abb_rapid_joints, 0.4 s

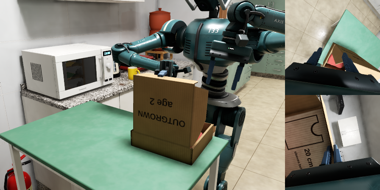R joints 77 24 -104 124 -28 -77 9, 469 51 297, 89 46 8, -8 -2 100, 8. L joints 109 63 -91 104 100 -91 69, 465 290 323, 18 -9 -98, 42 -89 16, 66. Torso joints 487. Base. Camera 1154 627 528, -68 -66 -32, -70 71 0
T_ROB_R: MoveAbsJ [77.1,23.7,-103.8,123.6,-27.7,-76.8,9.0], vmax, fine, tool0;
T_ROB_R: g_MoveTo 8.4;
T_ROB_L: MoveAbsJ [109.2,62.5,-91.4,104.4,99.6,-91.5,68.8], vmax, fine, tool0;
T_ROB_L: g_MoveTo 65.6;
Set_torso [487.5];
Set_base [0.0,0.0,0.0];

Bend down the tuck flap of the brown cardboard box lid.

T_ROB_R: MoveAbsJ [83.6,24.4,-97.6,126.9,-3.6,-75.8,4.6], vmax, fine, tool0;
T_ROB_R: g_MoveTo 29.7;
T_ROB_L: MoveAbsJ [108.1,59.6,-91.8,98.9,103.8,-93.6,69.9], vmax, fine, tool0;
